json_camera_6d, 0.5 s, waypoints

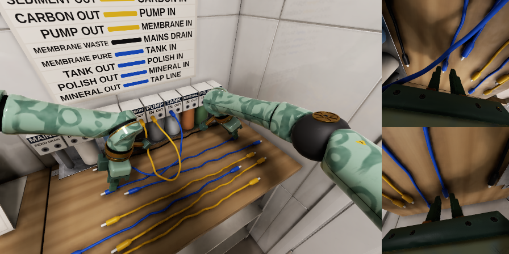R 174 27 679, 43 54 72, -48 -54 69, 21. L -239 170 498, -36 81 47, 49 59 -65, 21. Base. Head -5 39. Camera 489, 0 -78 -63
{"right": {"position": [0.174, 0.027, 0.679], "rotation": [-0.763, 0.646, -0.025, -0.480, -0.540, 0.692], "gripper": 0.021}, "left": {"position": [-0.239, 0.170, 0.498], "rotation": [0.796, 0.005, 0.605, 0.487, 0.587, -0.646], "gripper": 0.021}, "base": [0.000, 0.000, 0.000], "head": [-0.082, 0.681]}

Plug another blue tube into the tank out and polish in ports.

{"right": {"position": [0.180, 0.043, 0.698], "rotation": [-0.745, 0.667, 0.000, -0.484, -0.541, 0.688], "gripper": 0.021}, "left": {"position": [-0.247, 0.193, 0.514], "rotation": [0.794, 0.003, 0.607, 0.491, 0.586, -0.644], "gripper": 0.021}, "base": [0.000, 0.000, 0.000], "head": [-0.084, 0.684]}
